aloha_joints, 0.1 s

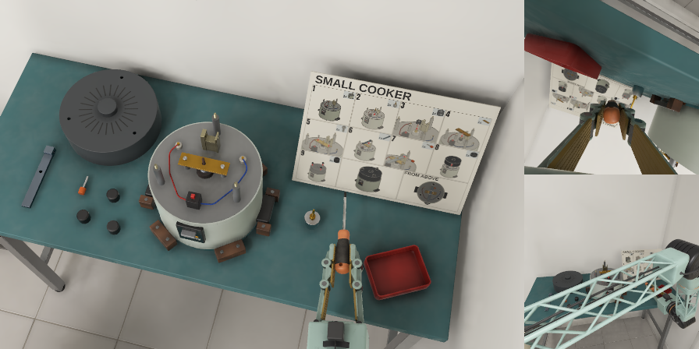R joints 71 76 85 99 81 6, 632 -754 830, 99 13 -9, -15 96 -23, 31. Torso joints 146. Base. Camera 168 -679 2141, 43 10 -90, 24 -97 0
[1.245, 1.323, 1.478, 1.726, 1.415, 0.107, 0.18, 0.146, 0.000, 0.000, 0.000]

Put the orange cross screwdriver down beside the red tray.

[1.239, 1.370, 1.494, 1.815, 1.423, 0.241, 0.00, 0.146, 0.000, 0.000, 0.000]
